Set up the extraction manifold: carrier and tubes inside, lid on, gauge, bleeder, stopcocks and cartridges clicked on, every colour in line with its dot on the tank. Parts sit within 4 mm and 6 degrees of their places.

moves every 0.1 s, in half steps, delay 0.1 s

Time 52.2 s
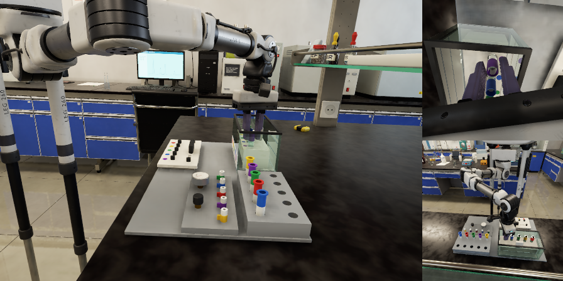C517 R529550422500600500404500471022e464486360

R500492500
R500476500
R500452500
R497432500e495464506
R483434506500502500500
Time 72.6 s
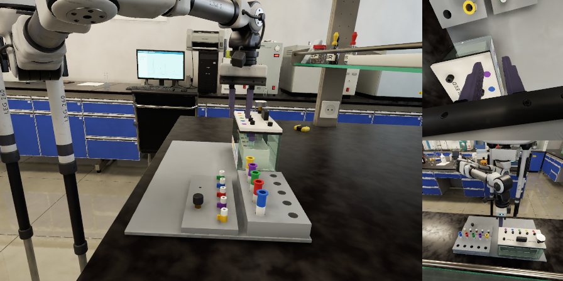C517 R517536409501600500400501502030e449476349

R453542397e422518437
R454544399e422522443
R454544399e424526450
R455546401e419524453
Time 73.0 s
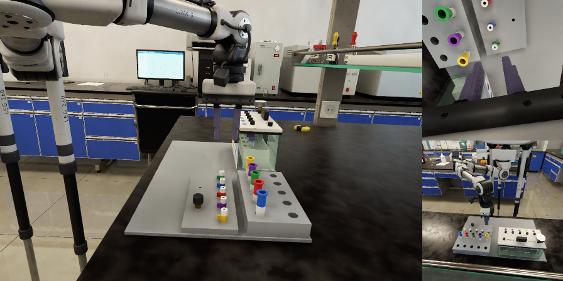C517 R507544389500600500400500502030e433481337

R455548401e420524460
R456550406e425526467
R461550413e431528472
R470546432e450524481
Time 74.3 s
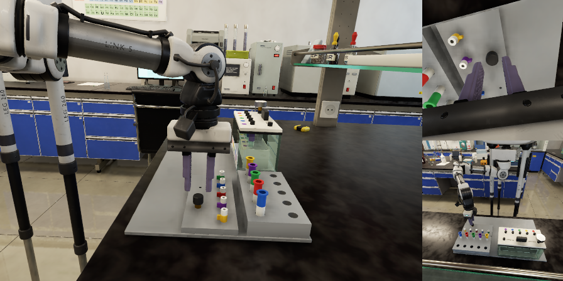C517 R495559364500600500400500502030e413489328

R501538499
R500526500
hold
hold
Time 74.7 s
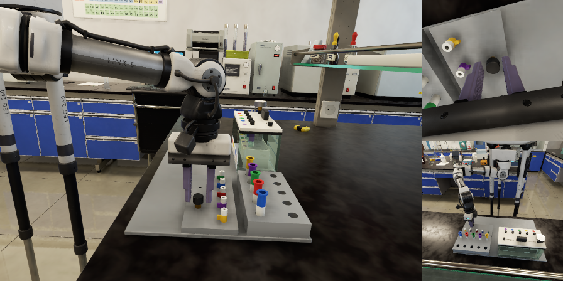C517 R495566364500600500400500502030e414493328

R500500500
R500500500500500500471
hold
hold
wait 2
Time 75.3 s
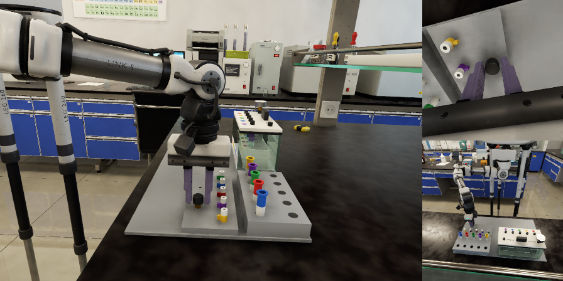C517 R495566364500600500400500502019e414493328

hold
R500490500
R500472500e500480503
R506448505e502468504
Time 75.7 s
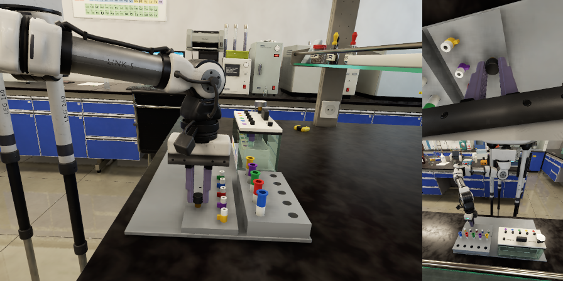C517 R495564364500600500400500502018e414491328

R516424518e513458509
R529414537e532458516
R542418555e552460523
R554430568e569466531
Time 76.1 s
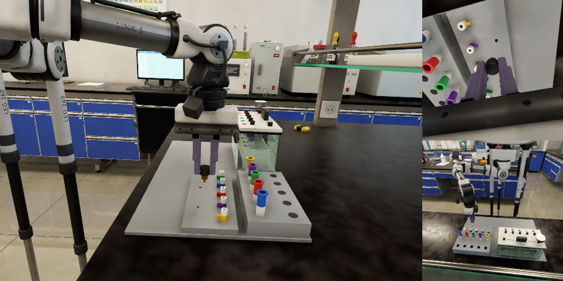C517 R500548370500600500400500502018e420483331

R561440575e581472539
R564448581e584476544
R565454584e584478550
R566460585e585482556
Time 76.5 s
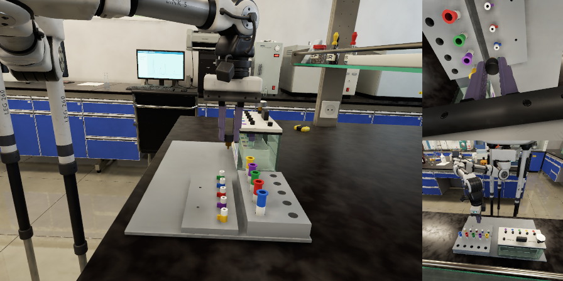C517 R513537386500600500400500502018e436478339

R569466585e583486560
R569470585e581490566
R568474586e578492572
R568480586e574494576
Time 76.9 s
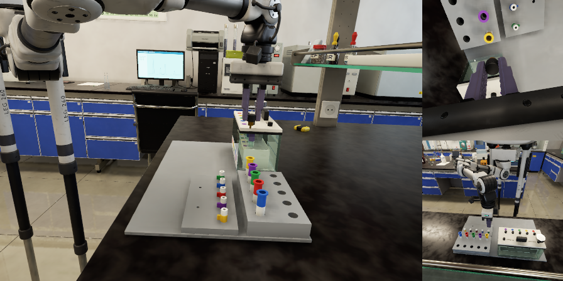C517 R527530403499600500400499502018e453475353

R568486586e571500579
R558496572e558506570
R542508552e540510551
R524512527
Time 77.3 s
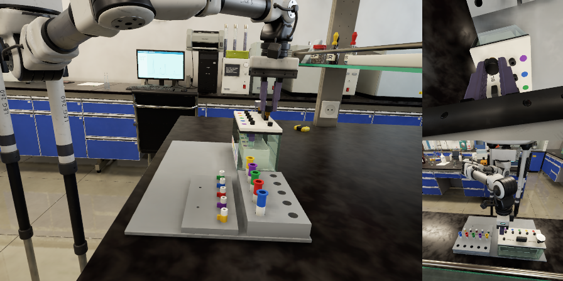C517 R539529418499600500400499502018e465476367

R509508511
hold
R500500500
hold
hold
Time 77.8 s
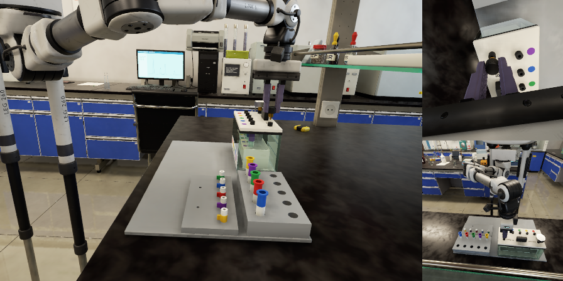C517 R540530419500600500400500502018e466477368

R500506500
R500510500
R500512500
R500512500
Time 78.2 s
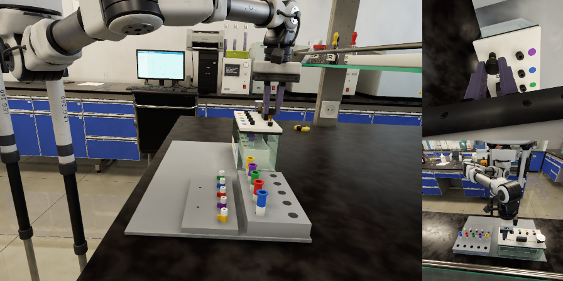C517 R541532419500600500400500502018e467478368

R500512500
R500512500
R500512500
R500512500
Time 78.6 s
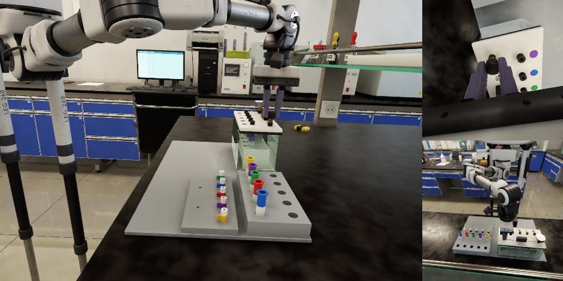C517 R540534419500600500400500502018e467479367

R500518500
R500522500
R500526500
R500530500
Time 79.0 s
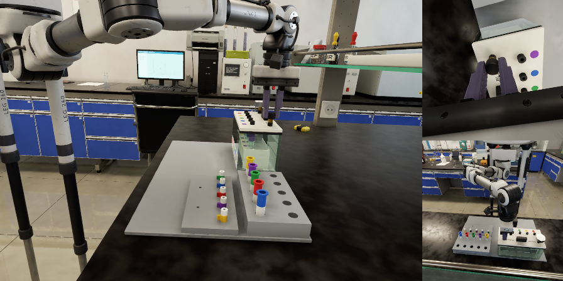C517 R540534419501600500400501502018e467479367

R503502500
hold
hold
hold
